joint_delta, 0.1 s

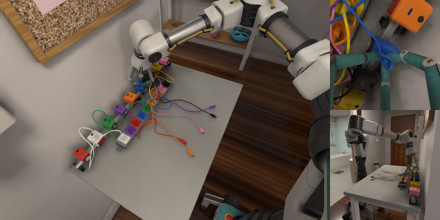R joints 111 48 -114 100 81 -71 55, 707 -294 81, 28 -10 -96, 96 1 28, 2, tips 0 -12 197, 4 4 199, -4 3 199. Torso joints 276. Base. Camera 277 201 681, 32 -53 -79, -88 -47 -4

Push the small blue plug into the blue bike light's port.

R502498503495506496495519t500494504i511505501m489506500
